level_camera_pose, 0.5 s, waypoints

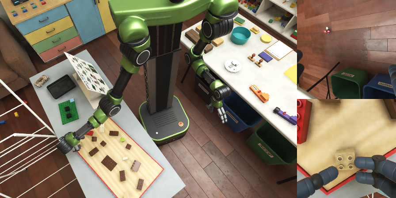R -537 1283 347, 0 100 2, 24 2 -97, 21, tips 0 -20 129, 12 19 130, -12 19 130. L 443 1234 524, 22 84 -50, -33 55 77, 126, tips 0 75 145, 12 -74 147, -12 -73 147. Base. Camera 2107, -3 88 47, 100 3 0
R366821337500600502524502403021t500500500i500500500m500500500 L611809381522584450467555577126t500500500i500500500m500500500 B500500500

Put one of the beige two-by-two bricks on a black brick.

R366825337500600502524502403021
